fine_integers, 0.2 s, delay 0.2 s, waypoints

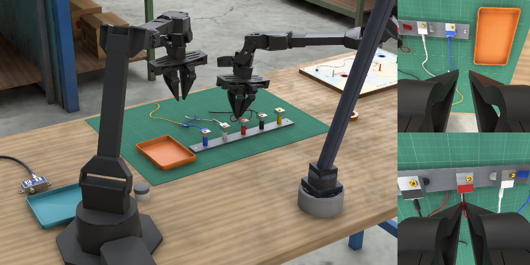R 409 5 47, -3 20 -98, -13 97 20, 4. L 419 167 127, 1 -1 -100, -14 99 -1, 15. Camera -1040 736 818, 82 -35 -45, -39 -92 -1
40860,532,4743,2037,-31063,-3102,434,41947,16717,12662,-2207,31265,-115,1545

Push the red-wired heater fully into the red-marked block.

41045,568,4743,2100,-31033,-3085,0,41946,16718,12648,-2133,31338,100,1539
